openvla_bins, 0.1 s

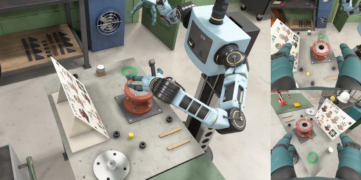R 40 -390 1351, -31 94 -16, -94 -32 -7, 112, tips 19 -66 131, 19 66 131, -19 66 131, -19 -66 131. L 39 -49 1010, -28 -24 93, 95 -22 23, 112, tips 19 66 131, 19 -66 131, -19 -66 131, -19 66 131. Base. Camera 1073, 6 -70 -71

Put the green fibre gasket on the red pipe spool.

128 128 128 128 128 128 255 128 128 128 128 128 128 128 128 128 128 128 128 128 128 128 128 128 128 255 128 128 128 128 128 128 128 128 128 128 128 128 144 123 135
